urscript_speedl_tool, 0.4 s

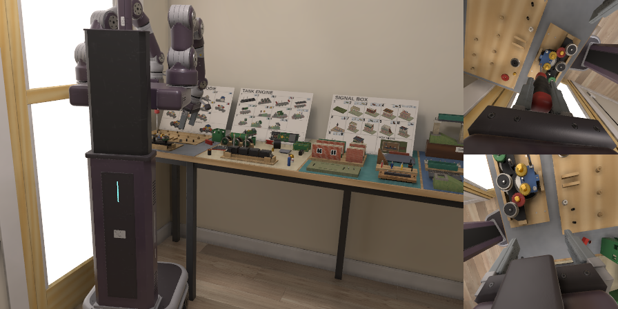R -211 395 2014, -28 95 12, 37 0 93, 94. L -370 303 2084, -1 100 -1, -13 -1 -99, 30. Base. Camera 507, 1 26 97, 100 -3 0

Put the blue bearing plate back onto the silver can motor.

speedl(in_tool([0.000, 0.000, 0.000, 0.00, 0.00, 0.00]), a=5) # right
rq_move(0) # right
speedl(in_tool([0.001, -0.003, 0.020, 0.00, -0.01, 0.52]), a=5) # left
rq_move(199) # left
set_base([0.000, 0.000, 0.000])
